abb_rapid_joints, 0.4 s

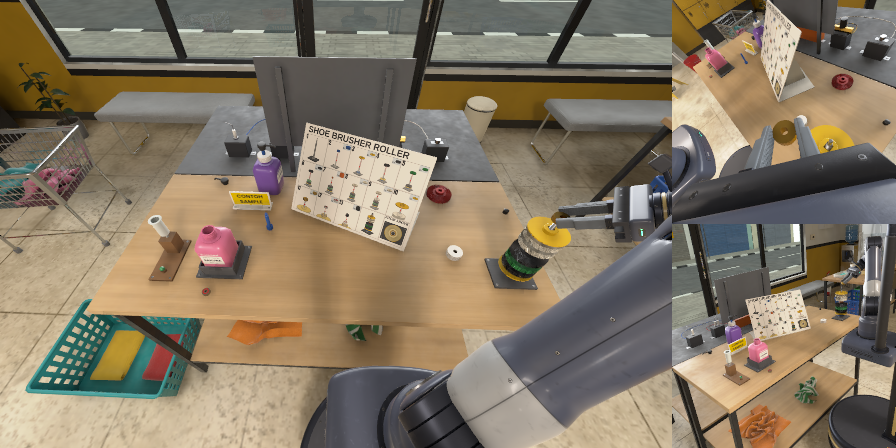R joints 59 39 67 45 100 60, 420 -305 304, 42 66 -62, 84 -54 0, 31. Torso joints 511. Base. Head 2 50. Camera 18 153 733, 65 3 -76, 4 -100 0
MoveAbsJ [59.5,39.5,66.8,45.3,99.7,60.4], vmax, fine, tool0;
g_MoveTo 31.1;
Set_torso [511.3];
Set_base [0.0,0.0,0.0];
Set_head [2.3,49.6];

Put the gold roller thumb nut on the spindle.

MoveAbsJ [59.4,39.3,66.9,45.3,99.6,60.3], vmax, fine, tool0;
g_MoveTo 21.4;
Set_base [-1.1,-83.3,-0.1];
Set_head [2.4,49.6];
